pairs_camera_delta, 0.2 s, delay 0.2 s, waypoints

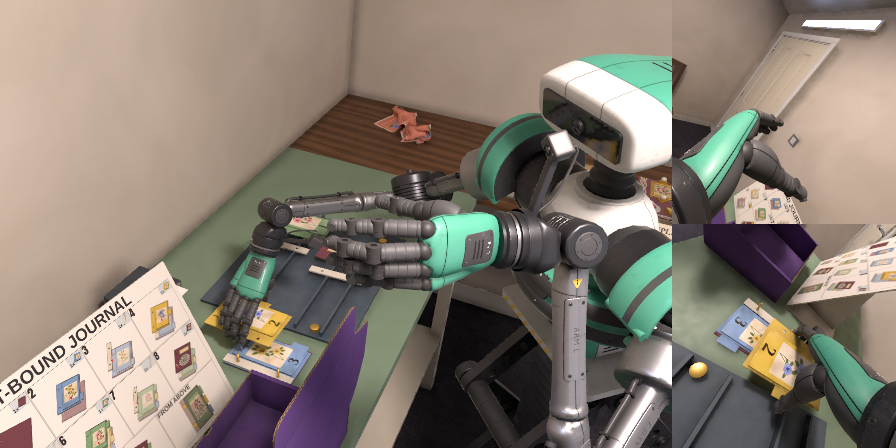R -158 189 1369, -3 75 66, -41 59 -69, 96, tips 0 6 125, 22 132 105, 4 132 108, -12 131 104, -30 123 86. L 28 -8 675, -90 -20 39, 44 -28 86, 96, tips 15 12 123, 21 -106 124, 4 -106 125, -13 -107 122, -28 -104 102. Base. Camera 979, 6 -83 -56

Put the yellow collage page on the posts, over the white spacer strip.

R: position x=+32 y=+28 z=-33 rotation rx=+0.0 ry=-0.2 rz=+0.2 thumb thumb_x=+0 thumb_y=+7 thumb_z=+1 index index_x=-1 index_y=-3 index_z=+3 middle middle_x=+0 middle_y=-2 middle_z=+1 ring ring_x=+0 ring_y=-1 ring_z=+1 little little_x=+0 little_y=+1 little_z=-1 | L: position x=+0 y=+0 z=-1 rotation rx=+0.1 ry=-0.3 rz=+0.2 | base forward=+0 left=+0 turn_left=+0.0
